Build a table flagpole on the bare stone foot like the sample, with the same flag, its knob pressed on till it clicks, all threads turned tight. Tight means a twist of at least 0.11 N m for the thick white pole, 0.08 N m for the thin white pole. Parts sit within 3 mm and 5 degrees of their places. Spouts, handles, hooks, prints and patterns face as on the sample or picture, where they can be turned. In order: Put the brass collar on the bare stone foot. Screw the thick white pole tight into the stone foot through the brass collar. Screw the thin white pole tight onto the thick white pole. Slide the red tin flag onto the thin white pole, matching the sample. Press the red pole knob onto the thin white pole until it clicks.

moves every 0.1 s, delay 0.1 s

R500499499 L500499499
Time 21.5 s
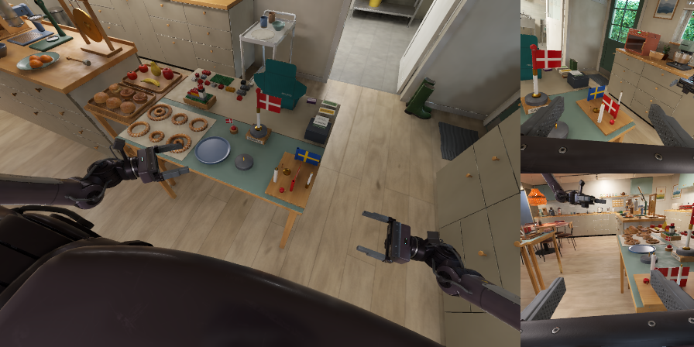C556 R578661304408507539539497592110e620588228 L438630353591513540541488410110e376555282

B501502500
B504508500
B508516500
B513524500
B517532500
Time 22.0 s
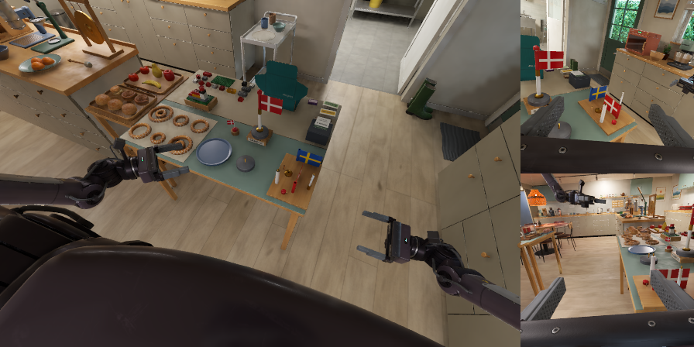C556 R578661305408507539539497592110e618588230 L437629354591514540541489410110e375555283

B520539501
B523545501
B526549500
B528553500
B529556500
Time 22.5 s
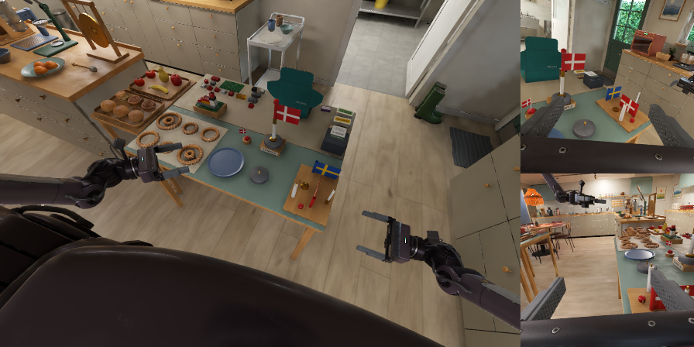C556 R578661305408507539539497592110e622588226 L437629354591513540541489410110e378555279

B530558500
B530559500
B530559501
B530557501
B529555501
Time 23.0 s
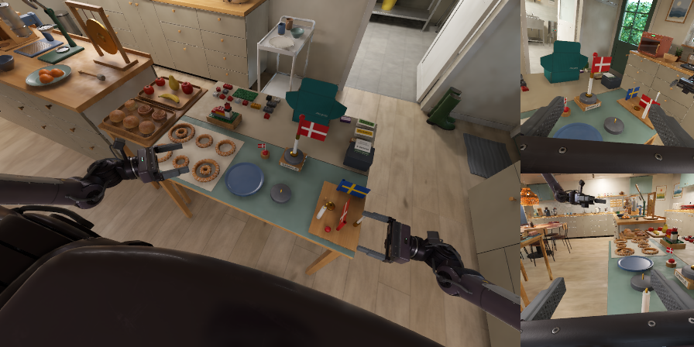C556 R578661304408507539539497592110e623588225 L438630353591513540541488410110e379555279

B527552500
B525548500
B522542500
B518536500
B515529500
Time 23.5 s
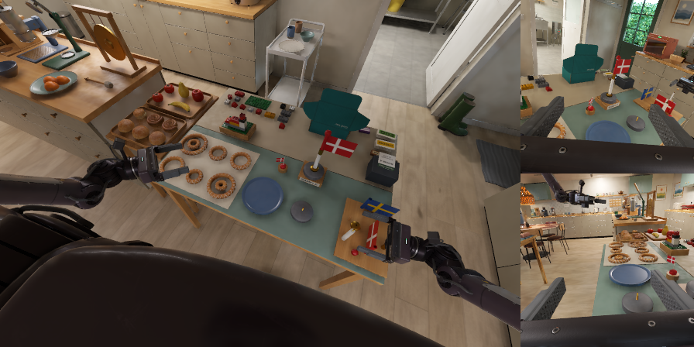C556 R579661304408507539539497592110e621588227 L438630353591513540541488410110e377555280

B512522500
B507514500
B503506500
L502498497
hold
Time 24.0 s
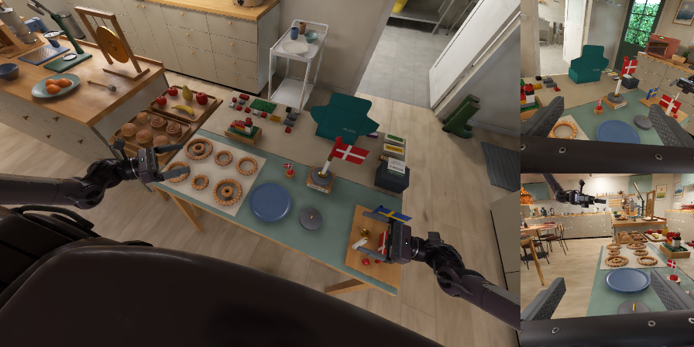C556 R579661304408507539539497592110e621588227 L438630353591513540541488410110e377554281

hold
hold
hold
R501501501499500498460
R503502500498500497460
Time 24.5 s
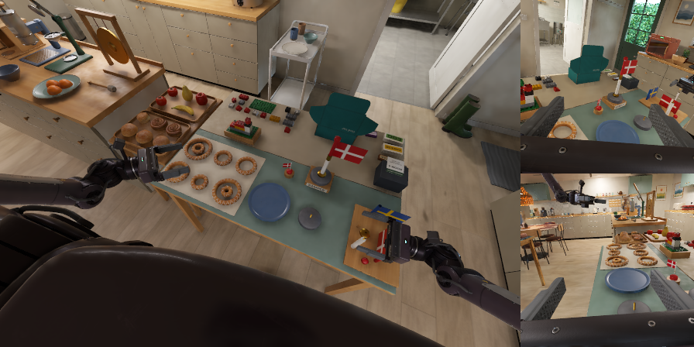C556 R579661304408508539539497592110e620587228 L438630353591513540541488410110e376555281

R506504502496500495460
R509507504494500492500
R512510506492501488500
R513512508490501486460
R515512509490501485473
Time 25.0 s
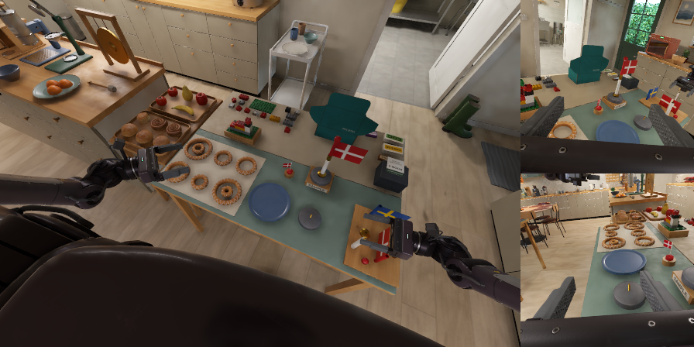C556 R584666308413532537540503592062e623578234 L438630353591513540541488410110e376555282

R516512508490501485500
R516512508489502485500e502482511
R516512508489502485500e501487508
R517512507490502484500e500490510
R516512507490502484500e498491512
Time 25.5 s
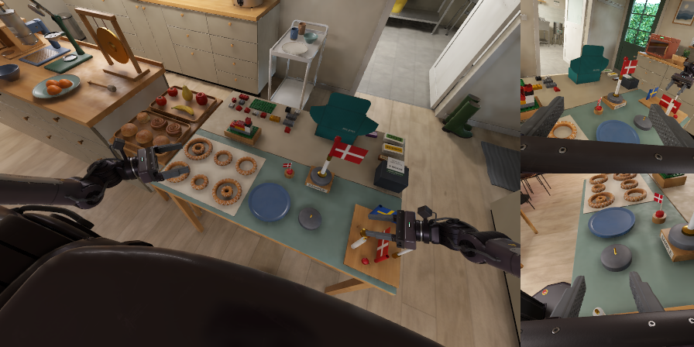C556 R593673313428562531545508589056e624569240 L438629353591513540541488410110e376555281

R517512507490503485500e497495514
R517511507490503485500e496498514
R516511507491503484500e495497515
R516512507491503484500e493499517
R514513505491504485500e493502519
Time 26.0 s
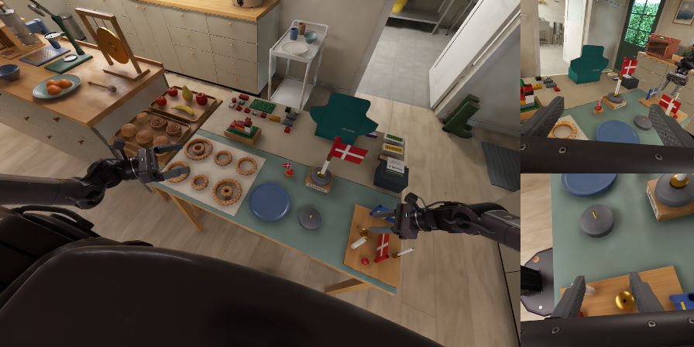C556 R603681318452585521553510584056e622567247 L438630353591513540541488410110e376555281

R511515503491504485500
R510517501491504484500e490506519
R507518499492504484500e489508518
R505519497492504484500e487508520
R505519498492504484500
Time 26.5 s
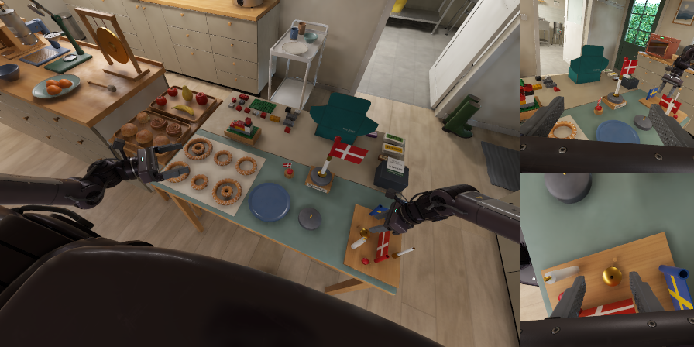C556 R607691318481598508562506578056e617569256 L438630353591513540541488410110e376555281

R504520497493503485500
R503519497495503487500
R502516498496502490500
R502514498497502494500
R502510498499501497500
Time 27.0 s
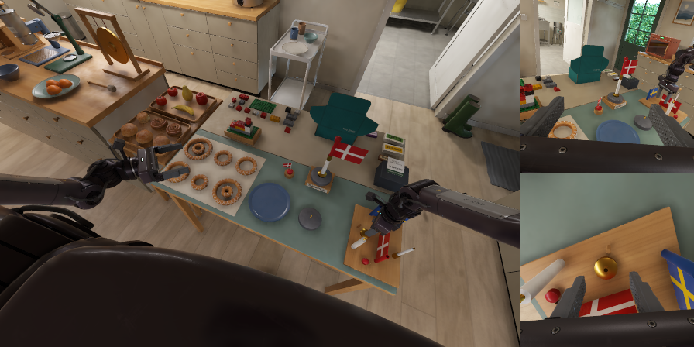C556 R608699318499600500566501575056e609575265 L438630353591513540541488410110e376555281

R501506498
R500502498
R500500498500500500500
R500499499
hold
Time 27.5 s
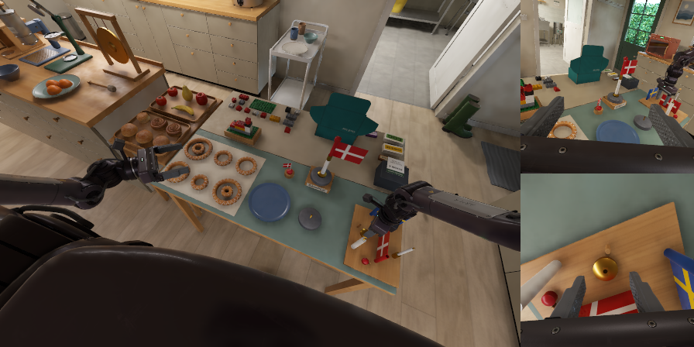C556 R608701317500600500566500575056e608576266 L438630353591513540541488410110e376555281

hold
hold
R501499498
R502499497
hold
hold
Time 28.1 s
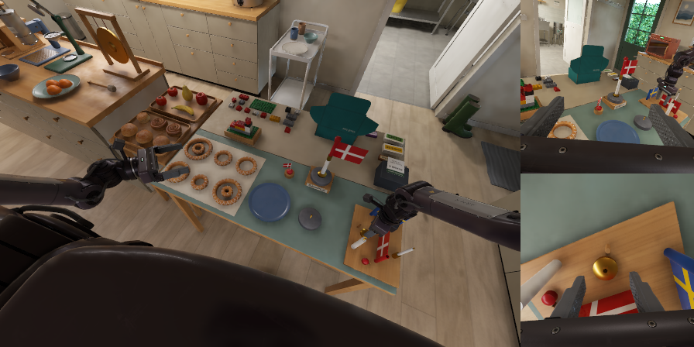C556 R609701317500600500566500575056e608576265 L438630353591513540541488410110e376555281

R500499499
hold
R500501498
R500504498
R499509498
R499515497
R499518497
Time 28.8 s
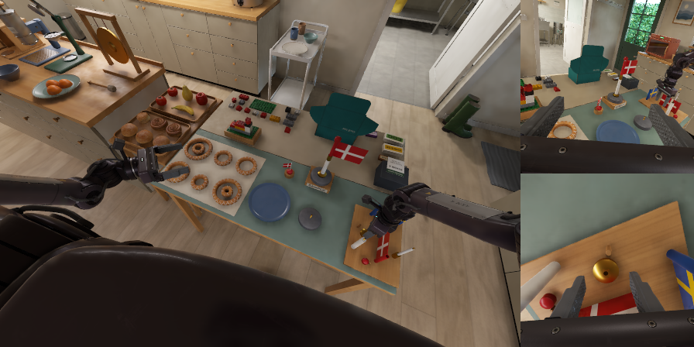C556 R608706317500600500566500575056e606579266 L438630353591513540541488410110e376555281

R500517498
R500514499
R500510499
R501505499
R501501498
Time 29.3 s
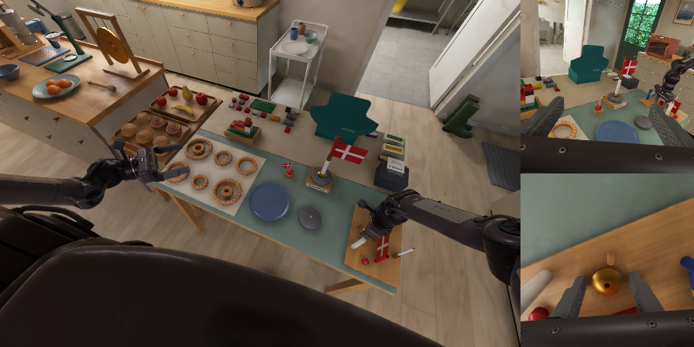C556 R608712317500600500566500575056e602585267 L438630353591513540541488410110e376555281

hold
hold
R500499499500500500460
R500499499500500500460
R500499498500500500460
hold
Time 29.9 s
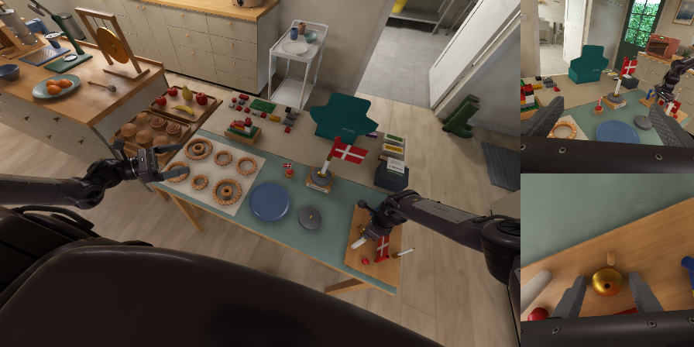C556 R608712316500600500566500575040e602585267 L438630353591513540541488410110e376555281

R501500499500500500460
hold
hold
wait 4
R500496498
R500492498501499500500
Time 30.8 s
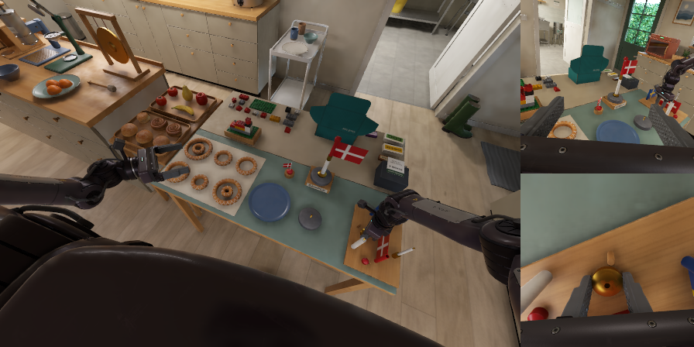C556 R608712317500600499566500575039e602585267 L438630353591513540541488410110e376555281

R501483499501496500500
R500475499500491500500
R496469500500485500500e513479496
R490468501499480500500e510482497
R481473505499476500500e503485502
